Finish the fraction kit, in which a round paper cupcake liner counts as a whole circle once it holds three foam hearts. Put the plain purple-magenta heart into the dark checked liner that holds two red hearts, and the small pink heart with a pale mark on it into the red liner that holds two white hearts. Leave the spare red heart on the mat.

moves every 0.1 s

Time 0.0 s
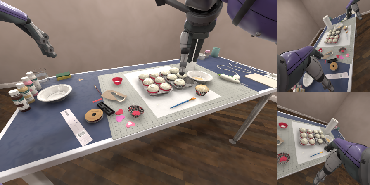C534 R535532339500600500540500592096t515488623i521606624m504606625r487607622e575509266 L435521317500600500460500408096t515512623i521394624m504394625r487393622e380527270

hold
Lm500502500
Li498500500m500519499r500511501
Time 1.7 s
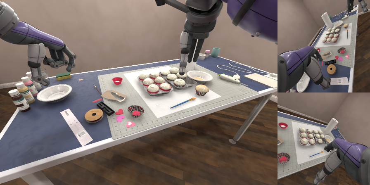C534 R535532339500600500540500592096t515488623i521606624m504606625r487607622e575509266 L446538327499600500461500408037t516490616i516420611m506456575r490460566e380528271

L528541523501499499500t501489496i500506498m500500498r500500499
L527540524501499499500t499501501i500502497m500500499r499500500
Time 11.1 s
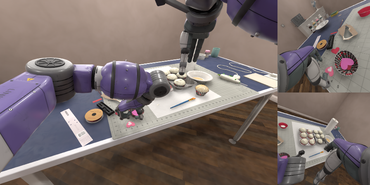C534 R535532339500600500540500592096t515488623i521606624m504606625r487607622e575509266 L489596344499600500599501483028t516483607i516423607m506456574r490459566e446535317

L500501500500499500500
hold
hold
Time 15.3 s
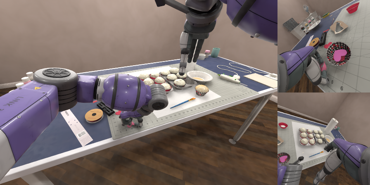C534 R535532339500600500540500592096t515488623i521606624m504606625r487607622e575510266 L490607345499600500595501468016t517476606i517433607m506456569r490459561e446541317

L500498500
L500494500t500497500i500504500m500500498r500499498
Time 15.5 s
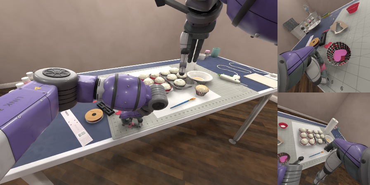C534 R535533339500600500540500592096t515488623i521606624m504606625r487607622e575510266 L490607344499600500595501468014t517475606i518436607m506456568r490459560e446541317

L500486500t500499500i500502500e499484501
L500476500t500499500e498473501
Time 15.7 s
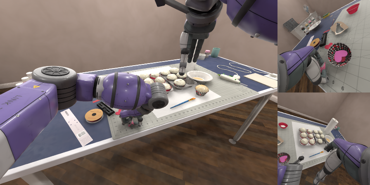C534 R535533339500600500540500592096t515488623i521606624m504606625r487607622e575510266 L490605344499600500595501468011t517473606i518437607m506456567r490458559e446538317

L499466503500501500500t501498500i500499500m500500501r500500501e498463500
L497458507501503500500t500501501i499495501m500501507r500502507e499461499
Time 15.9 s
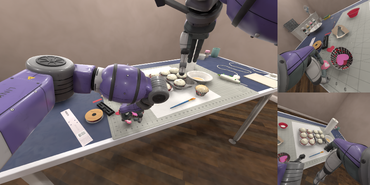C534 R535533339500600500540500592096t515488623i521606624m504606625r487607622e575510266 L490598345499600500595501467011t517473606i518437607m506456567r490458559e446531317

L494457517502506502500e497461497
L492468522502507502500m500500506r500501505e497473497
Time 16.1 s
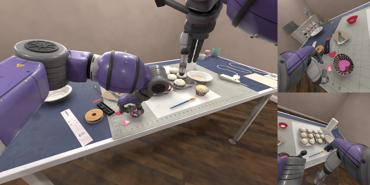C534 R535532339500600500540500592096t515488623i521606624m504606625r487607622e575510266 L489588348498600502593502464013t517473607i517434607m506457572r490460564e445522317

L495485515501505502500
hold
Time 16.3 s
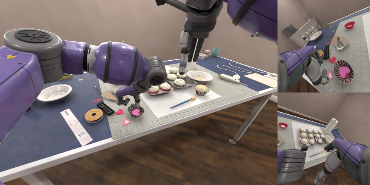C534 R535532339500600500540500592096t515488623i521606624m504606625r487607622e575509266 L488585352497600503592504460014t517474607i517432608m506457574r490460566e444519316

L500501500
hold
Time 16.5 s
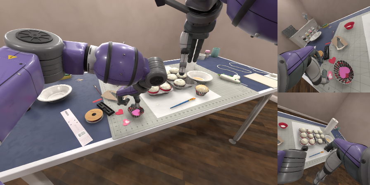C534 R535532339500600500540500592096t515488623i521606624m504606625r487607622e575510266 L488585352496600503591504460014t517474607i517432608m506457574r490460566e444519316

L500500500500501500500t500504500i500496500
L499501499500503500500t498509500i499491500
